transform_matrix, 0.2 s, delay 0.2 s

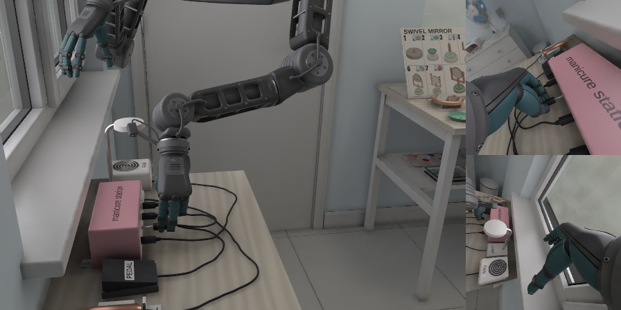R 438 -140 295, 0 0 -100, 100 0 0, 96, tips 15 -12 123, 21 106 124, 4 106 125, -13 107 122. L 600 169 44, 3 -12 -99, -75 -66 6, 8, tips 15 -35 124, 24 -59 126, 6 -57 125, -10 -42 56. Camera 1265 671 539, -82 -43 -39, -47 88 1
right matrix: 0.000 1.000 0.000 0.438 1.000 0.000 -0.001 -0.140 -0.001 0.000 -1.000 0.295; gripper: 0.096; thumb: 0.015 -0.012 0.123; index: 0.021 0.106 0.124; middle: 0.004 0.106 0.125; ring: -0.013 0.107 0.122
left matrix: 0.664 -0.747 0.027 0.600 -0.741 -0.662 -0.117 0.169 0.105 0.057 -0.993 0.044; gripper: 0.008; thumb: 0.015 -0.035 0.124; index: 0.024 -0.059 0.126; middle: 0.006 -0.057 0.125; ring: -0.010 -0.042 0.056

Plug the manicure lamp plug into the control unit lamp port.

right matrix: 0.001 1.000 0.000 0.438 1.000 -0.001 0.000 -0.140 0.000 0.000 -1.000 0.295
left matrix: 0.663 -0.748 0.028 0.607 -0.741 -0.662 -0.117 0.158 0.106 0.057 -0.993 0.044; gripper: 0.000; thumb: 0.017 -0.053 0.118; index: 0.022 -0.049 0.122; middle: 0.006 -0.050 0.121
